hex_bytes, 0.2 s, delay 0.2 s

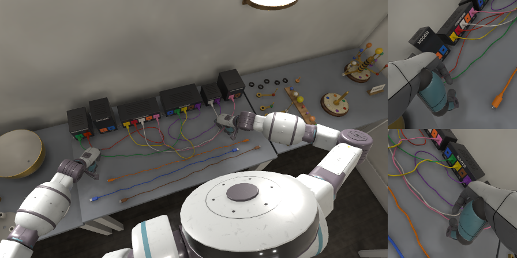R 257 1210 645, 13 99 3, -71 7 70, 5, tips 24 40 133, 26 77 135, 8 54 93. L -423 1211 421, -8 100 0, -13 -1 -99, 5, tips 24 -40 133, 27 -77 136, 9 -54 93. Base. Camera 1269, 6 88 47, 100 -7 0

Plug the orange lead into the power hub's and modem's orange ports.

6C167C86282782E9D4F518008008008008008008008008008D48EA80C7A37EF635F4F800800800800800800800800800800800800
